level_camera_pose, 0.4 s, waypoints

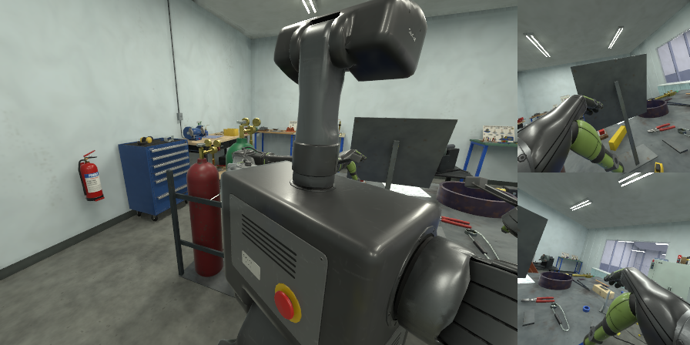R 620 225 446, 49 65 58, 74 -66 11, 96, tips 15 -12 123, 21 106 124, 4 106 125, -13 107 122, -28 104 102. L 379 222 768, 72 64 27, -34 66 -67, 96, tips 15 12 123, 21 -106 124, 4 -106 125, -13 -107 122, -28 -104 102. Base. Camera 1402, 0 29 96, 100 -1 0
R655556362549565558574434511096t500500500i500500500m500500500r500500500l500500500 L595556442572564527466566433096t500500500i500500500m500500500r500500500l500500500 B500500500

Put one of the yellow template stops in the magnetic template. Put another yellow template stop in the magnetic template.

B559395611
